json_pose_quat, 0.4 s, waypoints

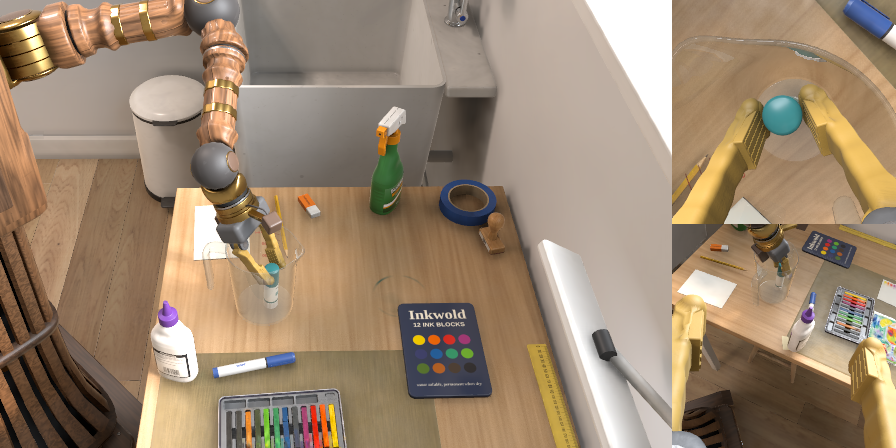R 377 -29 399, 37 79 -49, 87 -48 -11, 100. L 544 319 107, 41 13 -90, 27 -96 -1, 23. Camera 1199 -274 1062, -47 54 -69, 74 68 3
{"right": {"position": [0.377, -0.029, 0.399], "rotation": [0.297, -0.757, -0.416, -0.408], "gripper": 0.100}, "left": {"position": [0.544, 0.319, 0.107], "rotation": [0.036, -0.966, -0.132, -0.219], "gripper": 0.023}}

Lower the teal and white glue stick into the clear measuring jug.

{"right": {"position": [0.376, -0.029, 0.399], "rotation": [0.296, -0.757, -0.416, -0.408]}, "left": {"position": [0.543, 0.319, 0.095], "rotation": [0.040, -0.965, -0.132, -0.224], "gripper": 0.000}}
